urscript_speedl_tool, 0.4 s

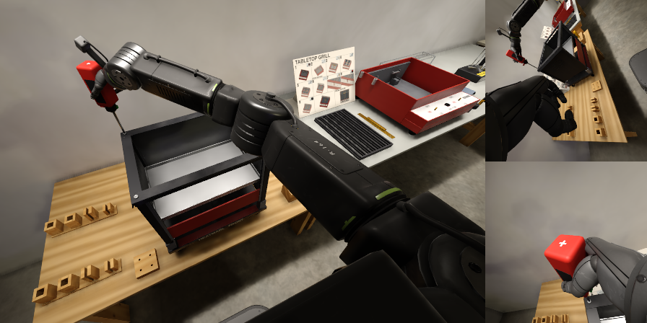R -391 274 491, -85 51 -14, -10 10 99, 23, tips -1 19 101, 20 53 104, 4 58 106, -12 70 102, -25 65 92. L -570 368 -41, -11 99 13, -63 3 -77, 8, tips 14 -25 90, 14 -55 92, 5 -37 62, -8 -33 55, -18 -33 50. Base. Head -23 49. Camera 856, 0 75 66, 100 0 0

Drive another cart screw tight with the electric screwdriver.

speedl(in_tool([-0.012, 0.052, -0.136, -0.08, 0.00, 0.06]), a=5) # right
rq_move(230) # right
set_thumb([0.007, 0.002, 0.000]) # right
set_index([-0.001, -0.011, -0.007]) # right
set_middle([0.000, -0.005, -0.005]) # right
set_ring([0.003, -0.002, 0.001]) # right
set_little([0.004, 0.005, 0.000]) # right
speedl(in_tool([-0.001, -0.001, 0.000, 0.00, 0.00, 0.00]), a=5) # left
rq_move(228) # left
set_thumb([0.000, 0.000, 0.000]) # left
set_index([0.000, 0.000, 0.000]) # left
set_middle([0.000, 0.000, 0.000]) # left
set_ring([0.000, 0.000, 0.000]) # left
set_little([0.000, 0.000, 0.000]) # left
set_base([0.000, 0.000, 0.000])
set_head([0.00, 0.00])
